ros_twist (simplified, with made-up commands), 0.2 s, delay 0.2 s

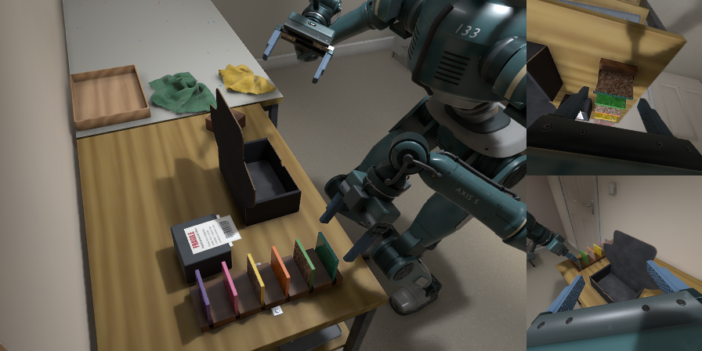R 438 -88 278, 70 63 -35, 71 -65 27, 110. L 487 252 102, 50 -1 -87, 3 100 0, 87. Base. Camera 819 634 725, -29 -66 -70, -92 38 3

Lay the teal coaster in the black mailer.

right_twist: {linear: {x: 0.000, y: 0.000, z: 0.000}, angular: {x: 0.00, y: 0.00, z: 0.00}}
right_gripper: {position: 0.110}
left_twist: {linear: {x: 0.021, y: -0.002, z: -0.100}, angular: {x: 0.00, y: 0.00, z: 0.00}}
left_gripper: {position: 0.087}
cmd_vel: {linear: {x: 0.000, y: 0.000}, angular: {z: 0.00}}
